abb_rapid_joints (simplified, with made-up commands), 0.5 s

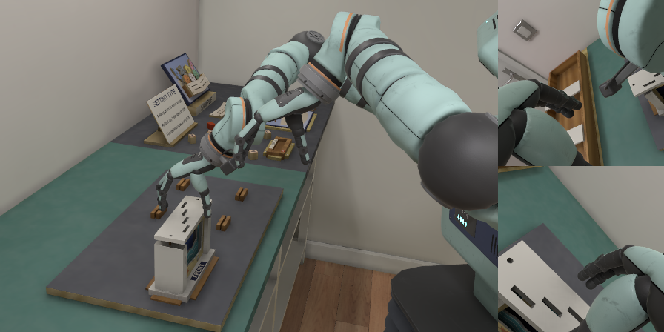R joints 117 56 -101 99 99 -87 120, 584 -154 171, 0 0 -100, 92 -38 0, 72, tips 13 -3 105, 17 81 106, 3 81 106. L joints 122 42 -67 101 124 -120 126, 462 -13 327, 0 0 -100, -100 0 0, 81, tips 13 10 103, 18 -88 105, 3 -90 105. Torso joints 223. Base. Camera 624 697 622, -16 -91 -39, -99 15 6
T_ROB_R: MoveAbsJ [116.7,55.6,-100.6,99.2,99.1,-86.8,119.7], v10, fine, tool0;
T_ROB_R: g_MoveTo 71.5;
T_ROB_R: Set_thumb [12.6,-3.0,104.8];
T_ROB_R: Set_index [17.3,81.0,105.5];
T_ROB_R: Set_middle [2.9,81.4,105.9];
T_ROB_L: MoveAbsJ [121.8,41.5,-67.0,100.6,123.6,-120.1,125.9], v10, fine, tool0;
T_ROB_L: g_MoveTo 80.6;
T_ROB_L: Set_thumb [12.7,10.5,103.3];
T_ROB_L: Set_index [17.8,-88.3,104.5];
T_ROB_L: Set_middle [3.4,-89.6,105.2];
Set_torso [223.1];
Set_base [0.0,0.0,0.0];

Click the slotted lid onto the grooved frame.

T_ROB_R: MoveAbsJ [115.9,55.7,-100.7,99.7,97.9,-86.2,120.1], v10, fine, tool0;
T_ROB_R: g_MoveTo 67.6;
T_ROB_R: Set_thumb [12.6,3.0,105.3];
T_ROB_R: Set_index [17.3,77.5,106.0];
T_ROB_R: Set_middle [3.9,80.4,105.4];
T_ROB_L: MoveAbsJ [121.8,41.5,-67.0,100.5,123.6,-120.0,125.8], v10, fine, tool0;
T_ROB_L: Set_thumb [12.7,10.3,103.3];
T_ROB_L: Set_index [17.9,-89.6,104.4];
Set_base [-0.1,0.1,0.0];
